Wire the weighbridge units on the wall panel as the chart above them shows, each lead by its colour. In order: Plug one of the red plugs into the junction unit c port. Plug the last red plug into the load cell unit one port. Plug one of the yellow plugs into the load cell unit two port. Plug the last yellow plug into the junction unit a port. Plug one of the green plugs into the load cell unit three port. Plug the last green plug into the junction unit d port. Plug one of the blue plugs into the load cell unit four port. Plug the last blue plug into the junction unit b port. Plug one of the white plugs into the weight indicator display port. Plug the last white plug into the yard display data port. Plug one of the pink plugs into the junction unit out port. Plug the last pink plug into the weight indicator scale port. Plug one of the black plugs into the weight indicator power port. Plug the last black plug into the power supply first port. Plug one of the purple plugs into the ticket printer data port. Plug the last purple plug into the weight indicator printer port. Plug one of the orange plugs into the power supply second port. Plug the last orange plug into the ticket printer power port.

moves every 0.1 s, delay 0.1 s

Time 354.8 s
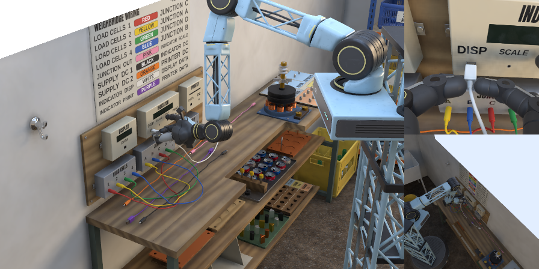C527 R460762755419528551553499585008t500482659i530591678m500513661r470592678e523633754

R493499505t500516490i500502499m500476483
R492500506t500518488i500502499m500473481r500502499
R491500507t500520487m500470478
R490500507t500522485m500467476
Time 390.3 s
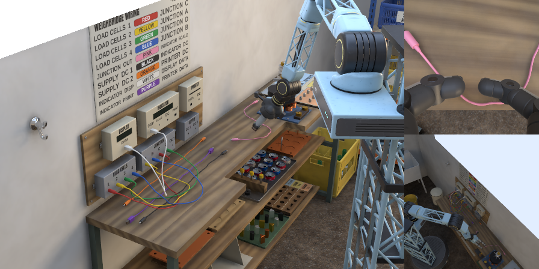C527 R567802857460584537553488584015t500480658i530625657m500518660r470621660e617634809

Re472495496
Re471498496
R500499499500499499500t500501500m500499500r500503497e471497495
R495498495500493500500i500499501m500498499e489498498
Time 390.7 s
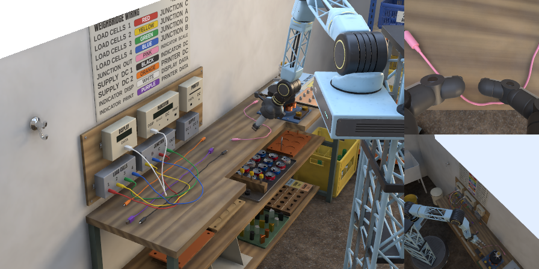C527 R567802857460584537552488584015t500480658i530625657m500518660r470621660e606632807

R490498490499486500500i500500499m500499500e510498501
R488498487499481501500i500500499r500505496e526501504
R486497486499479501500i500501499e530502504
R486496486499479501500e521502503
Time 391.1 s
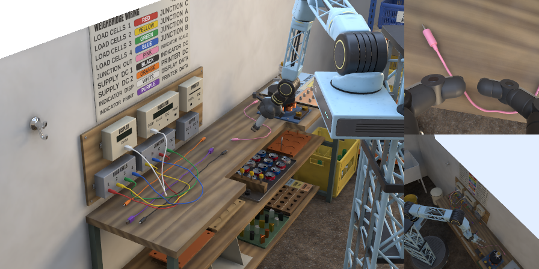C527 R563801853454584528535488593013t500481658i530624657m500517660r470622659e607632807

R486496486499479501500r500501499e512503502
R485496487498479501500e501503501
R486498486498479501500e489502499
R485498487498480501500e478503498
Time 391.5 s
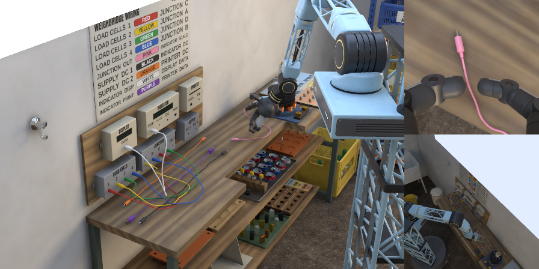C527 R557800847447584512507490599013t500481658i530625656m500517660r470625657e612633808

R484501487498480501500
R482508493499484501500
R481517498499489500500
R483522503500495500500
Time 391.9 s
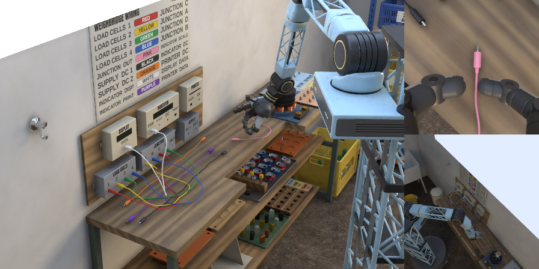C527 R550802843445583497482491598013t500481658i530625656m500517660r470625657e602635807

R485520505500498500500
R493513504
hold
hold
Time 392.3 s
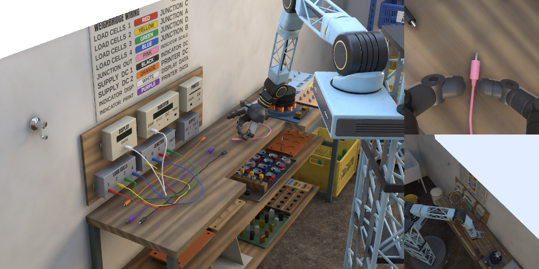C527 R546809844445584495479492597013t500481658i530625656m500517660r470625657e595644807

hold
R496505502501502500500
R493510503501504500500e505509502
R494512503500504500500
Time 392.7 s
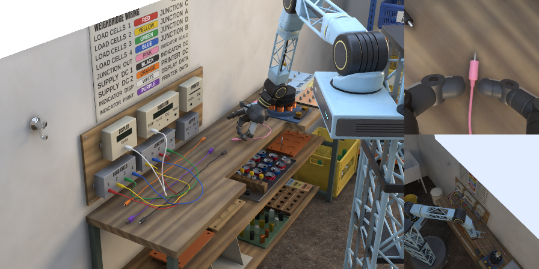C527 R545810845445584497481491598013t500481658i530625656m500517660r470625657e596644807

R497510502500503500500
R499510501
R499509500
hold
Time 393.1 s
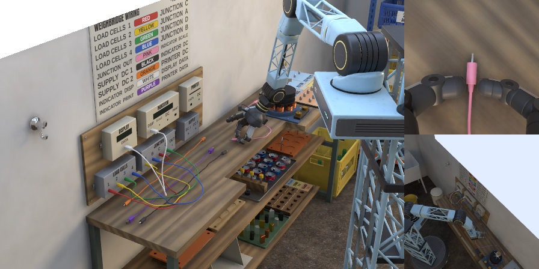C527 R543814846445584498484491598013t500481658i530625656m500517660r470625657e596649808

R500501500
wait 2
Rt500503501m500497500
Rt500504500m500495500
hold
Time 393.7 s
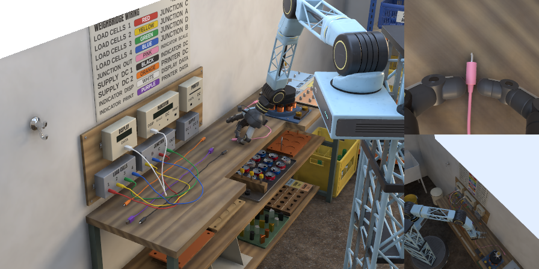C527 R543815846445584499484491598012t500481657i530625656m500517660r470625657e596650808

R500501500t500504500m500495500
Rt500499501m500499500
Rt500501499i500497503m500496497r500497502
Ri500494505r500496504
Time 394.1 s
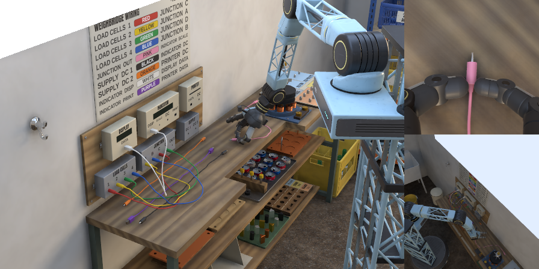C527 R543815846445584499484491598006t500484658i530625656m500513660r470625657e596650808

Rt500503499i500493506m500495498r500494505
Rm500495498r500493506
Rt500504499i500495504m500494498
Rt500504498i500495504m500493497r500493506
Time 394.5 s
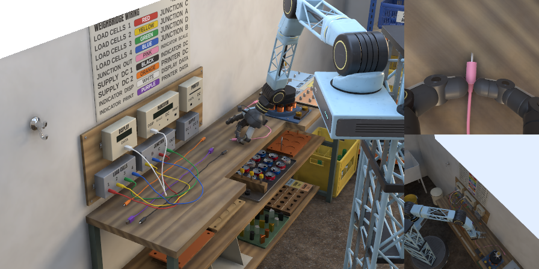C527 R543815846445584499484490598006t500484658i530618662m500513660r470623659e596650808

Ri500495504r500492506
Rt500505497i500495503m500492495
hold
Rt500506497i500497502m500490495r500492506
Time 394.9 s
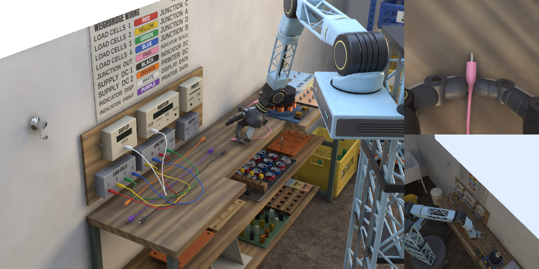C527 R543815846445584500484490598006t500484658i530612667m500512660r470621660e597650808

Rt500507496i500497502m500489494
hold
Rt500508496i500496502m500488493
Ri500496502m500487493
Rt500509495i500498501m500486492
R500501499i500501500r500492506
R500500499t500510494i500502499m500485491
R500499499i500502499m500484490
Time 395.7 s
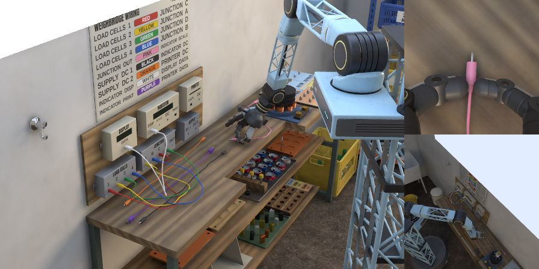C527 R543815846445584500484490598005t500484658i530607670m500512660r470620661e597649808

R500498498t500511494m500483490
R500496498r500492506
R501489497t500512493m500482489r500492506
R503480497i500499500m500481488r500492505
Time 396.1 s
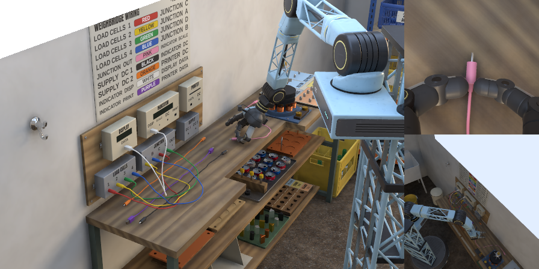C527 R543814846445584500484490598005t500484658i530608669m500513660r470616664e597648808

R499473490498502501500i500498501m500480488r500494504e504474498
R490472481496505501500t500512492i500495503r500493504e504471497
R479475469494509501500t500510494i500493504m500483490r500492505
R471480462492511501500t500513492i500492504m500480487r500492505
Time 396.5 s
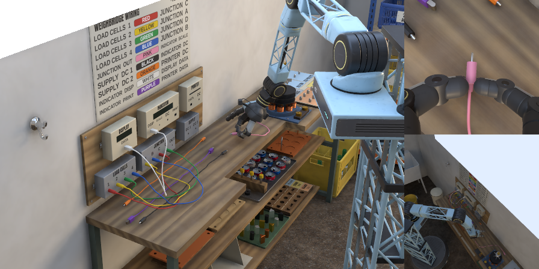C527 R543805842444583499488493599005t500484658i530606670m500513661r470607670e598639807

R467483457491513502500t500514491i500492504m500478485r500492504
R466485457491513502500t500515491i500495502m500476485r500495502e500486497
R466484458492513502500i500499501m500476484r500498501e497486496
R466485457491513502500t500516490i500502499m500475483r500502499
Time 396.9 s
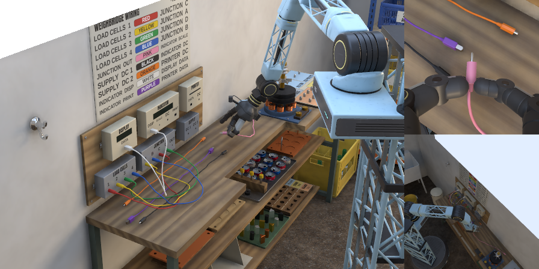C527 R530797826443582500505504600005t500484658i530598675m500513661r470598675e598631805

R465484456491513502500i500503499m500474482r500503499
R466485457491513502500t500517489i500503499r500502499
R466485456491513502500m500473481r500502499
R466486457492513501500
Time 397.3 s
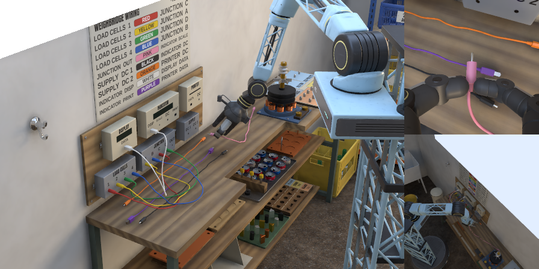C527 R516791808441581501523516596005t500484658i530600674m500513661r470600674e589625802

R466488456492513501500t500518488i500499500m500472480
R465493456491513502500e457493479
R466502458491514502500t500519487m500471478r500499500e458503481
R467513463492513502500
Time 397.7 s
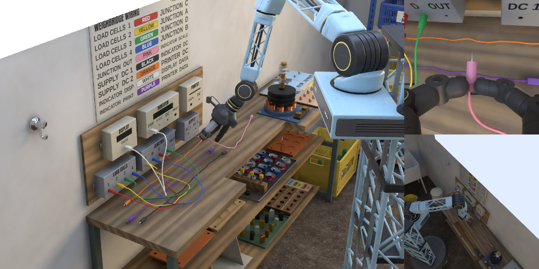C527 R504786793440580502538526589005t500485658i530600674m500513661r470601674e573620794

R469519474494511501500i500499501m500469477r500498501
R470518490496507501500
R472512503t500520486i500498501m500468476r500498501
R476507511499501500500
